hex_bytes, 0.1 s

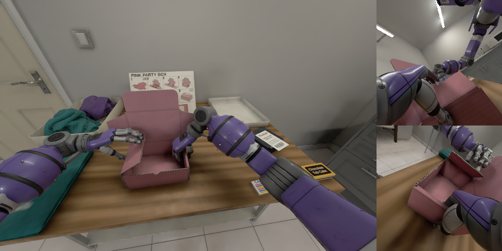R -16 441 359, 12 99 2, -98 12 -17, 4, tips 15 37 123, 21 55 125, 4 56 124, -12 56 121. L -211 348 327, 75 65 12, -64 76 -10, 95, tips 16 8 124, 21 -101 125, 4 -105 125, -12 -105 122. Base. Camera 463, 0 59 81, 100 0 0

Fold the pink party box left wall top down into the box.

800800800800800800FFF80080080080080080080080080080080080080080880E7F67FF8022867FA8167FD8018217FF80082D80080182F806800800800
